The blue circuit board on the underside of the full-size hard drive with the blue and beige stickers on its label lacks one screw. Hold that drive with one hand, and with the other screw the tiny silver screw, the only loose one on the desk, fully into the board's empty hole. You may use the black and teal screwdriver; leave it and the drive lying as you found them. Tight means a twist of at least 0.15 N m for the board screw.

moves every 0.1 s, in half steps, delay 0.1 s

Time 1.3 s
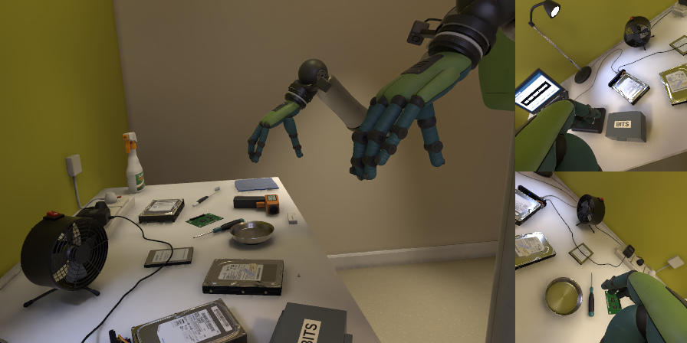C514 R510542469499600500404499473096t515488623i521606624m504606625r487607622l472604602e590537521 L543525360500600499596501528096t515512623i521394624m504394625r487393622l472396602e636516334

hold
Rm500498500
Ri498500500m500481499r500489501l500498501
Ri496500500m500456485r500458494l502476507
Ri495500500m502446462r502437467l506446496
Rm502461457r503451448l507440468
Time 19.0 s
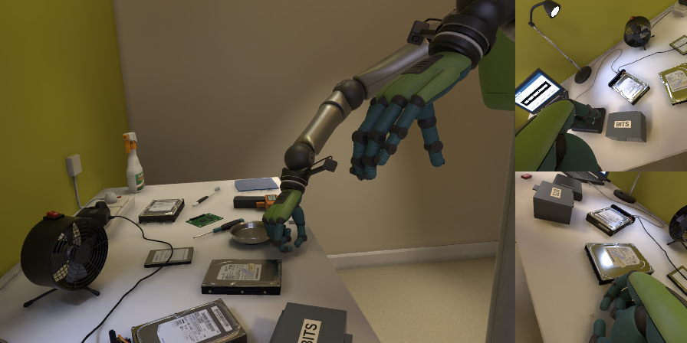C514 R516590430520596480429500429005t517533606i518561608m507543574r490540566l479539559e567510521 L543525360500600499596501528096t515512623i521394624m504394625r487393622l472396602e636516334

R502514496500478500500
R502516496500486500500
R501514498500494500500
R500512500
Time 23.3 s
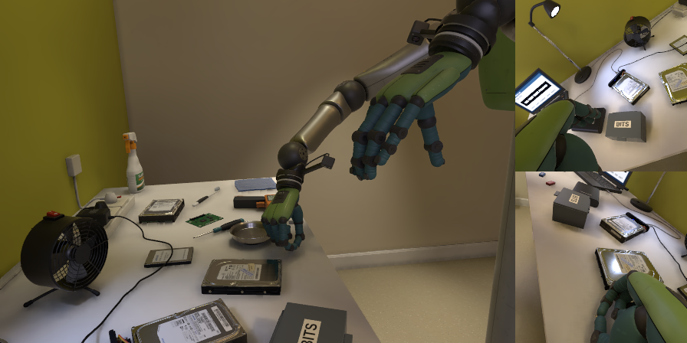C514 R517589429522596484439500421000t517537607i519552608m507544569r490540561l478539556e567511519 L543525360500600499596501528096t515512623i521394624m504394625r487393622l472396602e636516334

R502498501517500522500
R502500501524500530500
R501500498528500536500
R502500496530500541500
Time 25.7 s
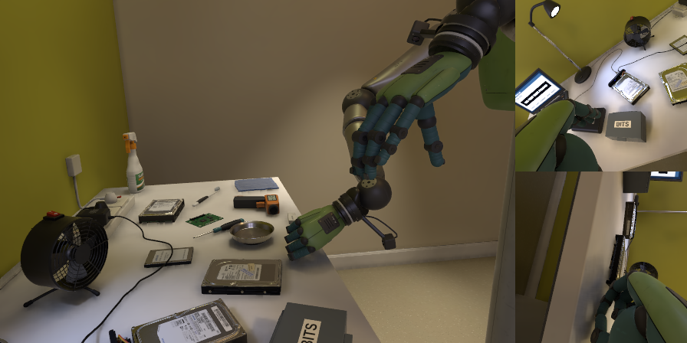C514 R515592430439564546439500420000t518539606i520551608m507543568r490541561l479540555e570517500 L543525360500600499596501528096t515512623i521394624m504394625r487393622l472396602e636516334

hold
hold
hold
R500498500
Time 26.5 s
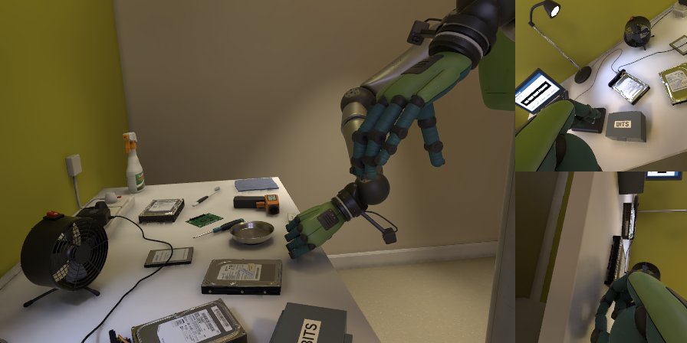C514 R516591430443570544440500420000t518539606i520551608m507543568r490541561l479540555e569516502 L543525360500600499596501528096t515512623i521394624m504394625r487393622l472396602e636516334

R493494506472500464500
R493496506471500462500
R493496506471500462500
R494496504471500462500
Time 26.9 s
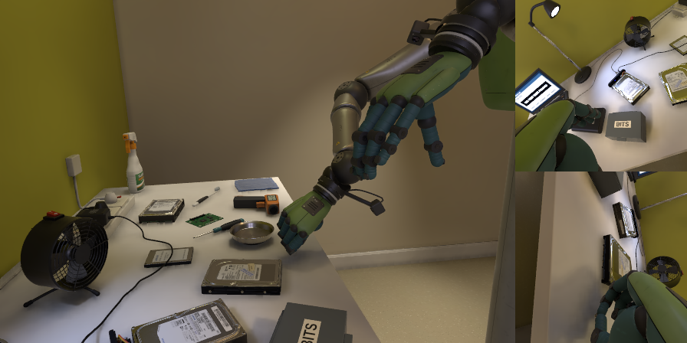C514 R515590430464589527440500420000t518539606i520551608m507543568r490541561l479540555e566512511 L543525360500600499596501528096t515512623i521394624m504394625r487393622l472396602e636516334

R491498505472500462500
R493498506474500465500
R494498504475500468500
R496498505482502475500
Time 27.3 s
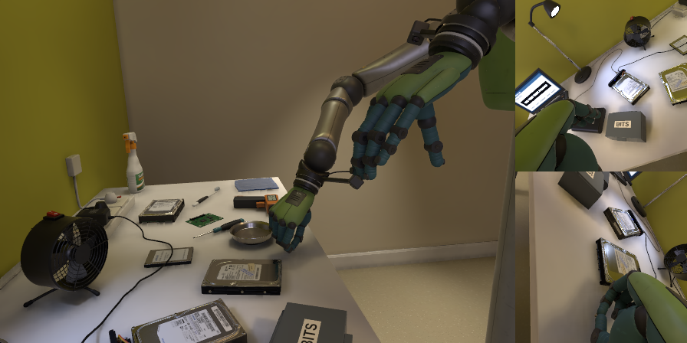C514 R515590430490599507440500420000t518539606i520551608m507543568r490541561l479540555e565508517 L543525360500600499596501528096t515512623i521394624m504394625r487393622l472396602e636516334

R497500503489502485500e493486501
R499500502494500493500
R500500500
hold
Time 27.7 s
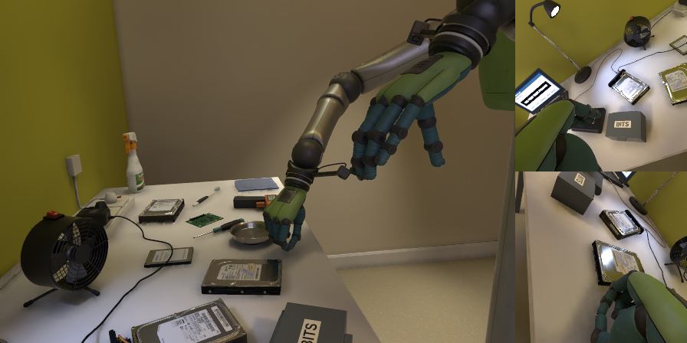C514 R514589430500600500440500420000t518539606i520551608m507543568r490541561l479540555e563505518 L543525360500600499596501528096t515512623i521394624m504394625r487393622l472396602e636516334

hold
R500500500500494500500
R503502499500486500500
R503502499500472500500
R505502498501462498500
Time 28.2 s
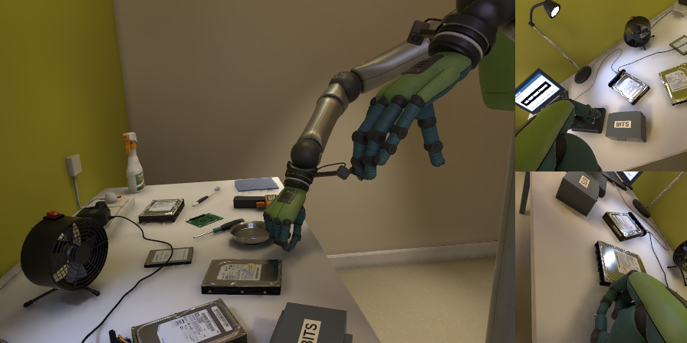C514 R515590430500600500444500417000t518539606i520551608m507543568r490541561l479540555e563505518 L543525360500600499596501528096t515512623i521394624m504394625r487393622l472396602e636516334

R505502498501454498500
R506504496500448500500
R508504497500448500500
R509504495500450500500
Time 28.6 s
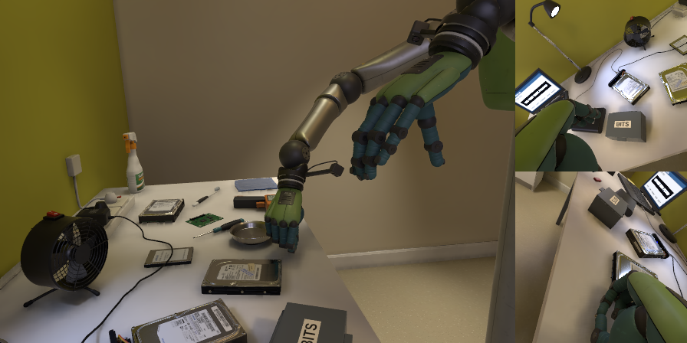C514 R516590430500600500474500403000t518539606i520551608m507543568r490541561l479540555e563506515 L543525360500600499596501528096t515512623i521394624m504394625r487393622l472396602e636516334

R506502496500454500500
R505504498500462500500
R504506500500474500500
R503510499500486500500
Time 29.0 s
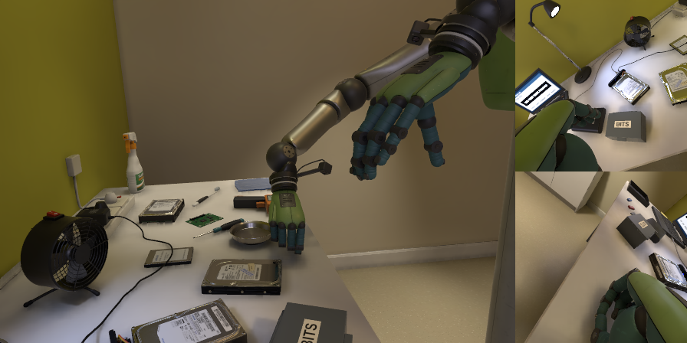C514 R517591429500600500507500400000t518539606i520551608m507543568r490541561l479540555e565510508 L543525360500600499596501528096t515512623i521394624m504394625r487393622l472396602e636516334

R500508500
R500506500
hold
hold
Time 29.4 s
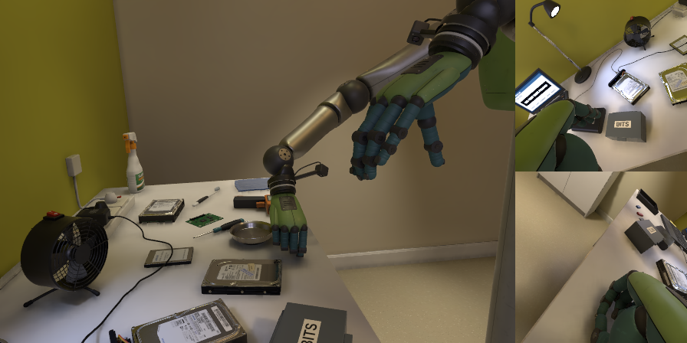C514 R517593429500600500513500401000t518539606i520551608m507543568r490541561l479540555e566511505 L543525360500600499596501528096t515512623i521394624m504394625r487393622l472396602e636516334

hold
R499502502
hold
hold
R500502500
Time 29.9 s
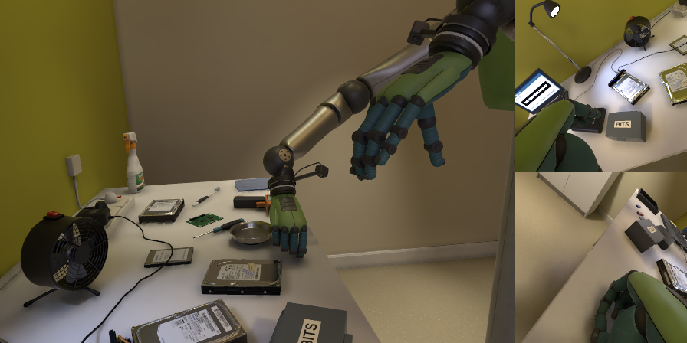C514 R517593429500600500513500401000t518539606i520551608m507543568r490541561l479540555e566511505 L543525360500600499596501528096t515512623i521394624m504394625r487393622l472396602e636516334

hold
hold
R500502500t500501500i500501500m499500503r500500502l500500502
Rt500499500i500503500m500500504r500499503
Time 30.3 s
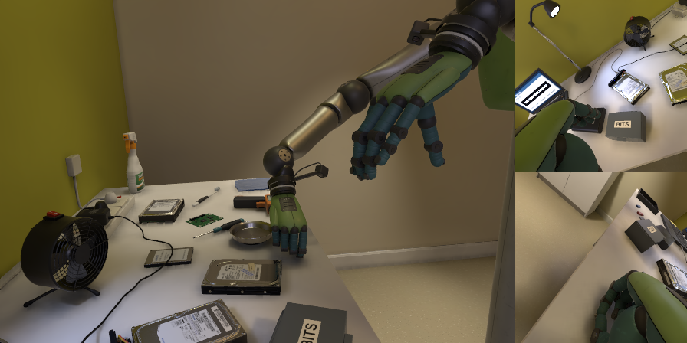C514 R517593429500600500513500401000t518539606i520551607m507543568r490541561l479540555e566511505 L543525360500600499596501528096t515512623i521394624m504394625r487393622l472396602e636516334

Rt500493501i499508501m500500504
Rt500492500i499510500m500500503r500500502l500500502
Rt500495500i498508500r500500502
Ri499503500r500500502
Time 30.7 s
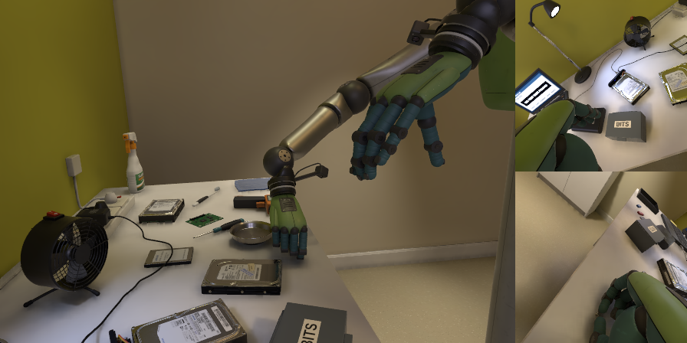C514 R517593429500600500513500401002t518534606i519558608m507543573r490540564l479540557e566511505 L543525360500600499596501528096t515512623i521394624m504394625r487393622l472396602e636516334

Rl500499501
Rr500500501
hold
Rl501499501
R500498500
hold
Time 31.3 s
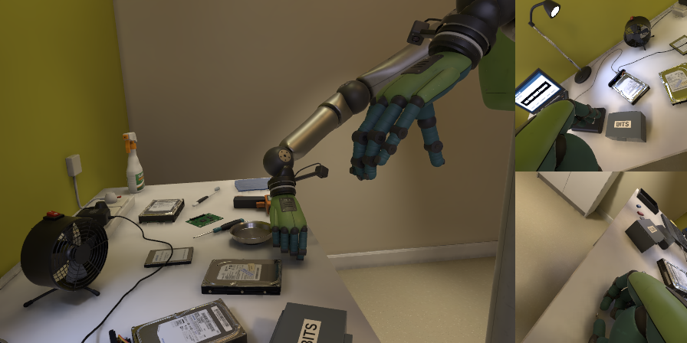C514 R517593429500600500513500401005t518532606i518562608m506543574r490540566l479539560e566511505 L543525360500600499596501528096t515512623i521394624m504394625r487393622l472396602e636516334

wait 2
R500498500
R500494500
R500488500498510499500
R500486500497522497500e494488530
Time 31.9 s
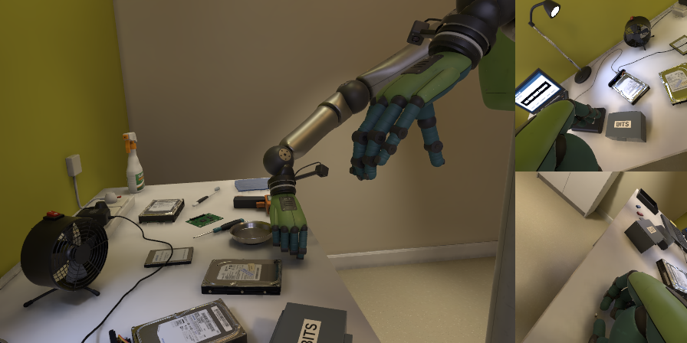C514 R517592429500600500513500401005t518532606i518562608m506543574r490540566l479539560e566511506 L543525360500600499596501528096t515512623i521394624m504394625r487393622l472396602e636516334

R499492502495536496500
R499498502493548495500
R500500504493556495500
R500500504493558495500
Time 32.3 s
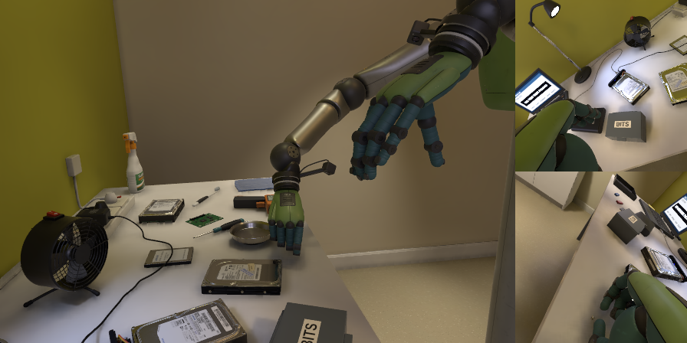C514 R517591429503600496487497401005t518532606i518562608m506543574r490540566l479539560e565509514 L543525360500600499596501528096t515512623i521394624m504394625r487393622l472396602e636516334

R499500502492554494500
R502500501492548492500
R502500501494548493500e507506518
R502502501494548493500e521534522
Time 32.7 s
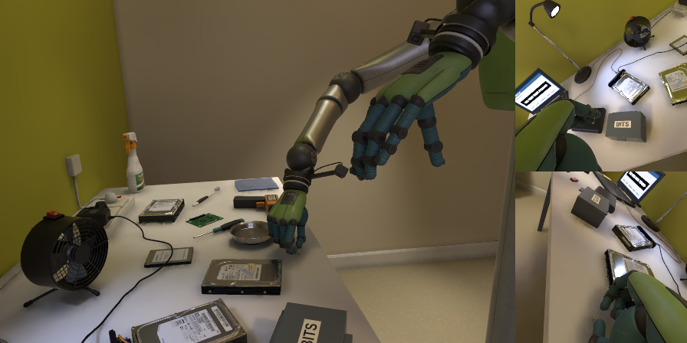C514 R518591429505599490449494414005t518532606i518562608m506543574r490540566l479539560e563505520 L543525360500600499596501528096t515512623i521394624m504394625r487393622l472396602e636516334

R504504502492550494500
R502502501493554495500
R501500503493558495500
R499500502492558494500
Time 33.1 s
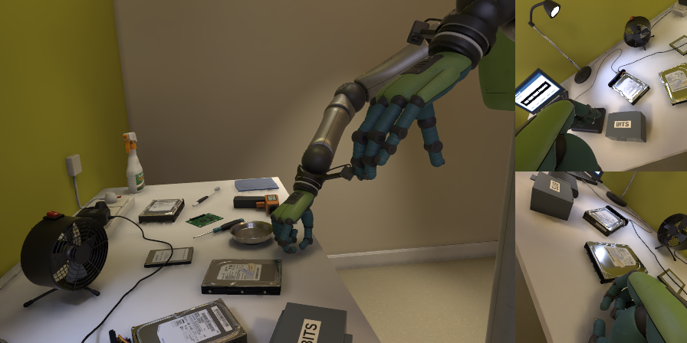C514 R518591429505598483421493439005t518532606i518562608m506543574r490540566l479539560e570514524 L543525360500600499596501527096t515512623i521394624m504394625r487393622l472396602e636516334

R501502503492558494500
R502500501493556495500e526536480
R504500500494556493500e520530474
R504502500494554493500e520528469
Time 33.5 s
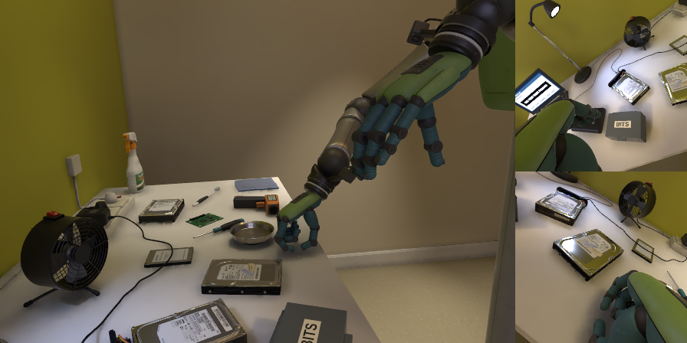C514 R518590430500597476402495479005t518532606i518562608m506543574r490540566l479539560e577525522 L543525360500600499596501528096t515512623i521394624m504394625r487393622l472396602e636516334

R504504500493550495500e520526469
R502508501496534498500
R502514501499520497500
R500514500
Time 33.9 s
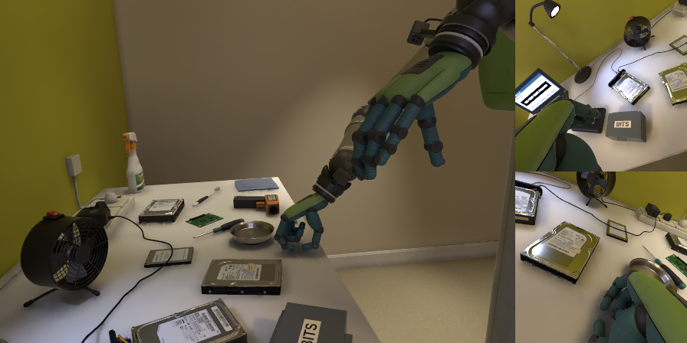C514 R519591430495596473401499514005t518532606i518562608m506543574r490540566l479539560e581530516 L543525360500600499596501528096t515512623i521394624m504394625r487393622l472396602e636516334

R499512497
R501508498
R500504500
Rt500500501
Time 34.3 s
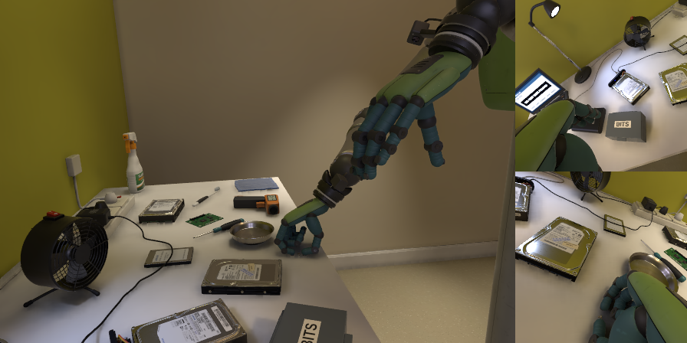C514 R518594430495596473402500518005t518533606i518561608m506543574r490540566l479539560e582531514 L543525360500600499596501528096t515512623i521394624m504394625r487393622l472396602e636516334

R502504501
hold
Rt499500501
R500504500500498500500
R499504502500494500500
R499504502500488500500
R498504504500480500500
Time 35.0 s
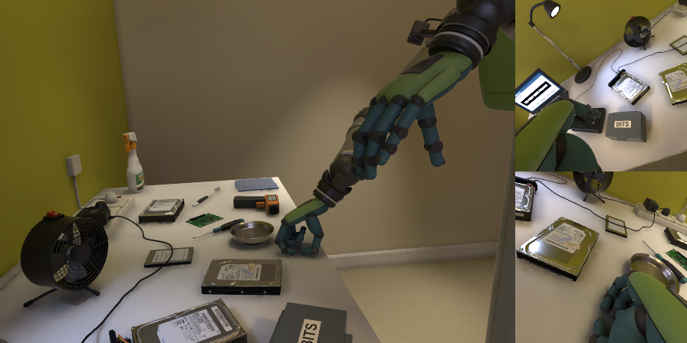C514 R518593430496596473401500515004t518533606i518561608m506543574r490540566l479539560e582531515 L543525360500600499596501528096t515512623i521394624m504394625r487393622l472396602e636516334

R498502504500474500500t499499501
R498502506500470500500
R498502504500472500500t499498501
R498502504500482500500
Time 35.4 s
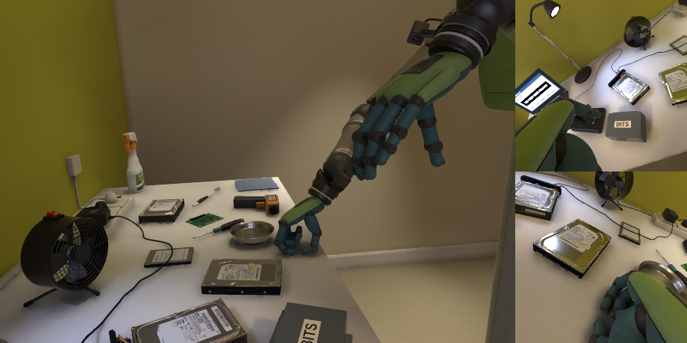C514 R518593430501596472400500495004t518533606i518562608m506543574r490540566l479539560e580529519 L543525360500600499596501528096t515512623i521394624m504394625r487393622l472396602e636516334

R499502502500490500500
hold
hold
Rt499500501i500498500
Rt500504500i501495500
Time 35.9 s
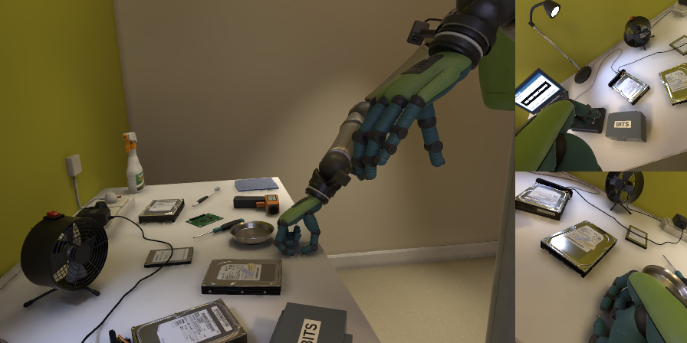C514 R518593430503596472401500488005t518533606i518561608m506543574r490540566l479539560e579527521 L543525360500600499596501528096t515512623i521394624m504394625r487393622l472396602e636516334

hold
Ri500495500
Rt500502500i500495500
Ri500495500
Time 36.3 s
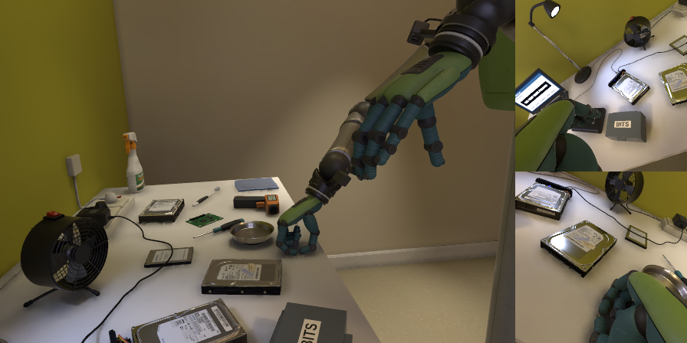C514 R518593430503596472401500489000t518537606i519556608m506543574r490540566l479539560e579527521 L543525360500600499596501528096t515512623i521394624m504394625r487393622l472396602e636516334

Rt500502500
Rt499502500m500500501
Rt500500499i501498499m500501500r500500499l500500499
Rm500500498r500500497l500500498
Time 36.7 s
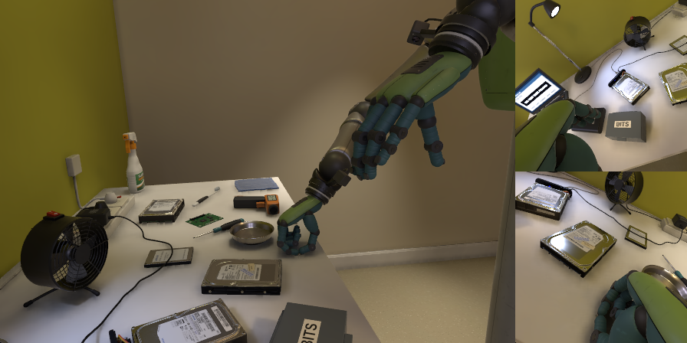C514 R518593430503596472401500489000t518538606i519553608m506543574r490540566l479539560e579527521 L543525360500600499596501528096t515512623i521394624m504394625r487393622l472396602e636516334

Rt500502499i500497498m500500497l500500497
Ri500497499m500500497r500500497
Rm500500497l500501498
hold
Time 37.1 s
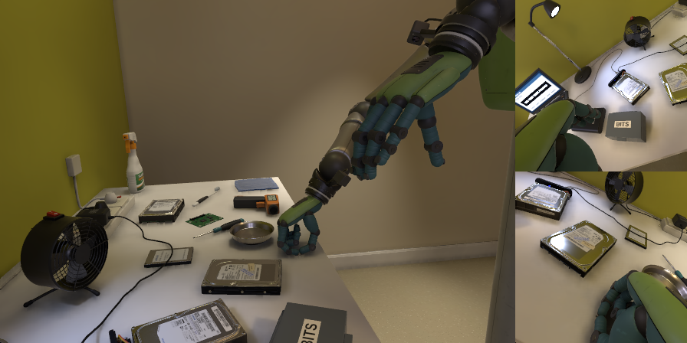C514 R518593431503596472401500489000t518537606i519552608m507544571r490540563l479539557e579527521 L543525360500600499596501528096t515512623i521394624m504394625r487393622l472396602e636516334

Rm500500498r500501498l500501499
hold
R500498500
R500492500
R500488500e492490503
R500486500
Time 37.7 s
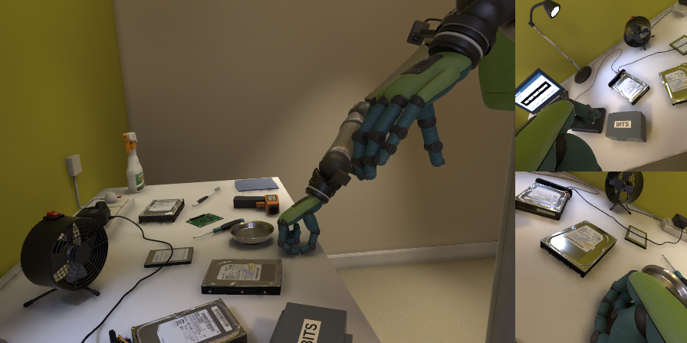C514 R518593431503596472401500489000t517537606i519552608m507544568r490541561l479540555e579527521 L543525360500600499596501528096t515512623i521394624m504394625r487393622l472396602e636516334

R499486497
R501488498
R500492500
hold
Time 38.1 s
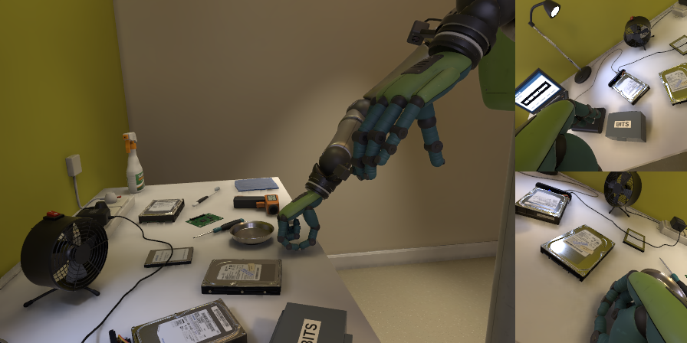C514 R518590430503596472401500489000t517537606i519552608m507544568r490541561l479540555e578525522 L543525360500600499596501528096t515512623i521394624m504394625r487393622l472396602e636516334

hold
R501500498506498500500
R499498497514496504500
R500498496527492509500
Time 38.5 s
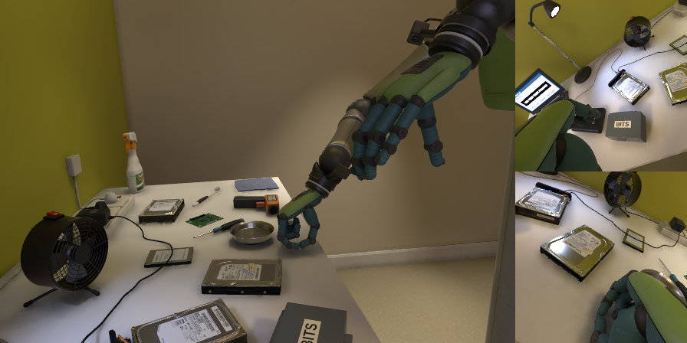C514 R518590431503597474401500488000t517537606i519552608m507544568r490541561l479540555e577525522 L543525360500600499596501528096t515512623i521394624m504394625r487393622l472396602e636516334

R500498496538488512500
R500498494545486512500
R500498494548486516500
R500500494549486517500e482482440
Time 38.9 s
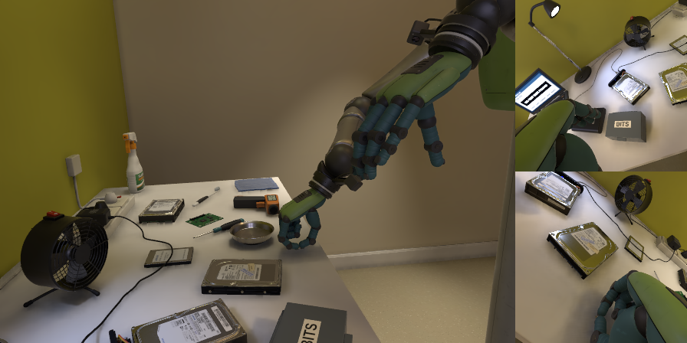C514 R518589430496600500402496479000t517537606i519552608m507544568r490541561l479540555e574523514 L543525360500600499596501528096t515512623i521394624m504394625r487393622l472396602e636516334

R500500494552486515500
R500500496552486515500
R502502494550484515500
R502502494548484516500
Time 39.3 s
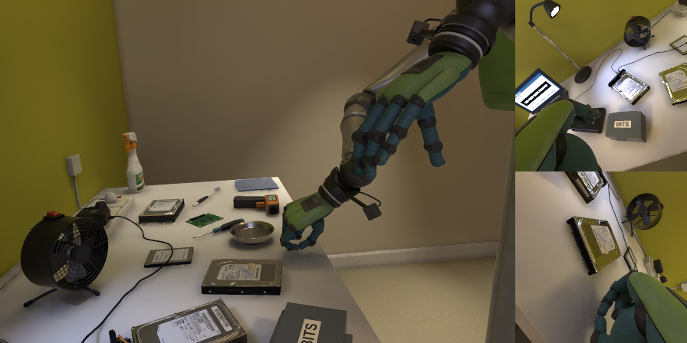C514 R518590431483592536406495467000t517537606i519552608m507544568r490541561l479540555e571520500 L543525360500600499596501528096t515512623i521394624m504394625r487393622l472396602e636516334

R500500496546486515500
R499504497540490513500
R501508498532492511500
R503510499519494506500
